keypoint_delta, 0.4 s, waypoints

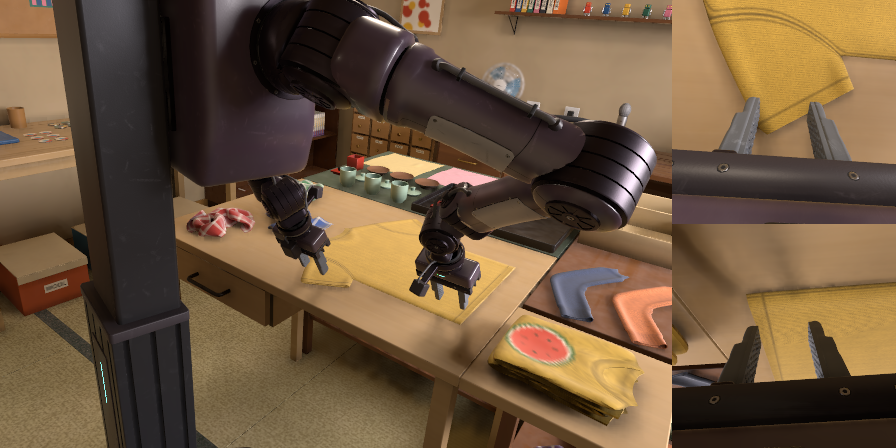R 265 506 843, 30 87 39, -80 1 60, 42. L -17 506 952, 30 87 40, 79 0 -61, 43. Base. Camera 1332, 2 39 92, 100 -6 0

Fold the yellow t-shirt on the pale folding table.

R498528500500499502500498502 L527524496472500539452500499 B500500500
